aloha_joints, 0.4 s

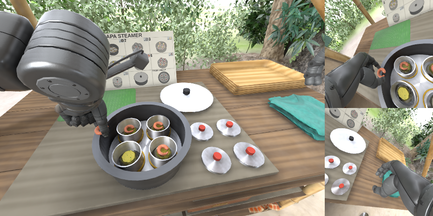R joints 130 65 -69 106 -90 104 -140, 456 -325 242, -1 0 -100, 100 0 -1, 33, tips 15 23 124, 23 71 125, 7 71 125, -10 40 66, -21 39 59. L joints 155 36 -110 125 103 -103 127, 401 180 140, 0 0 -100, -65 -76 0, 16, tips 16 -25 124, 15 -69 126, 6 -43 71, -10 -41 63, -21 -39 57. Torso joints 154. Base. Camera 191 5 381, 77 6 -63, 6 -100 -1
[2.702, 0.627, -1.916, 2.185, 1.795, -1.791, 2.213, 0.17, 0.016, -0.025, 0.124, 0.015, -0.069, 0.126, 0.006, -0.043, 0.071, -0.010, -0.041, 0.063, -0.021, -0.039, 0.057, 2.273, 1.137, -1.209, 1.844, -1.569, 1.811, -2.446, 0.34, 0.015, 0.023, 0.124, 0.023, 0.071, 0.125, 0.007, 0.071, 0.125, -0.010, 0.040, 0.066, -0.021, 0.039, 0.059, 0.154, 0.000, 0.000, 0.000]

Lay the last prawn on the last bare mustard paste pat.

[2.701, 0.467, -1.802, 2.210, 1.883, -1.729, 2.275, 0.01, 0.016, -0.030, 0.124, 0.016, -0.063, 0.124, 0.006, -0.043, 0.072, -0.010, -0.041, 0.063, -0.021, -0.039, 0.057, 2.272, 1.137, -1.209, 1.845, -1.569, 1.809, -2.445, 0.35, 0.015, 0.022, 0.124, 0.023, 0.071, 0.125, 0.007, 0.071, 0.125, -0.010, 0.040, 0.067, -0.021, 0.039, 0.059, 0.154, 0.000, 0.000, 0.001]
